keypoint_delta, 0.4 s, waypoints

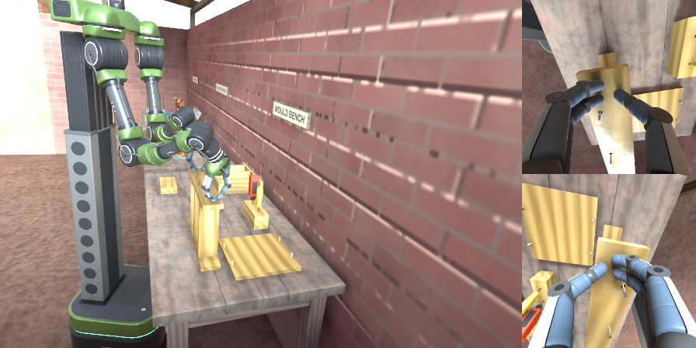R -123 463 1097, -2 100 0, -83 -1 -56, 6, tips 0 -11 143, 12 12 145, -12 12 145. L -239 462 1410, -1 100 1, 100 0 8, 13, tips 0 15 144, 12 -15 146, -12 -15 146. Base. Camera 745, 3 31 95, 100 -8 0

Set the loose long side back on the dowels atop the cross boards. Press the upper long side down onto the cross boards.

R500476500508499505493499495t500494503i500503502m500504502 L500472498505501501496501500t500502501i500499500m500498501 B500500500
